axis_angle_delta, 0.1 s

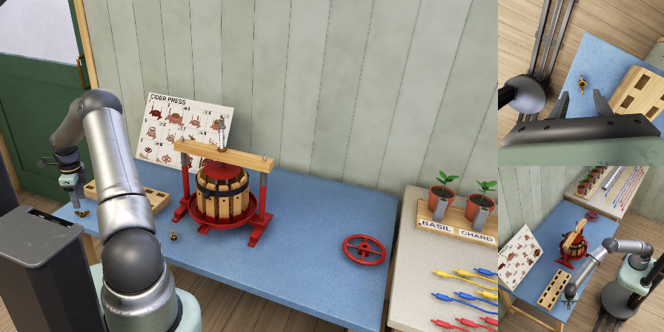R 369 535 71, 0 -1 -100, 87 49 -1, 46. Base. Camera -347 -399 832, 79 34 -51, 40 -92 2

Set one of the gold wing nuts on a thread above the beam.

position: 0.0 0.1 -1.9; rotation: 0.84 -0.52 0.16 0.5
base: 0.0 0.0 0.0
